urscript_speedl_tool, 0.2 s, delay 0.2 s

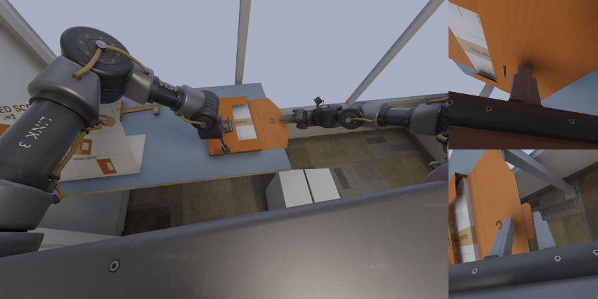R 295 618 533, -53 68 51, 82 56 10, 30. L -9 575 443, 15 80 59, -97 24 -8, 0. Base. Camera 624, 0 86 51, 100 0 0

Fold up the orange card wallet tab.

speedl(in_tool([0.002, -0.019, -0.003, -0.54, 0.00, -0.36]), a=5) # right
rq_move(185) # right
speedl(in_tool([0.007, 0.003, 0.010, 0.00, 0.00, 0.00]), a=5) # left
rq_move(255) # left
set_base([0.000, 0.000, 0.00])
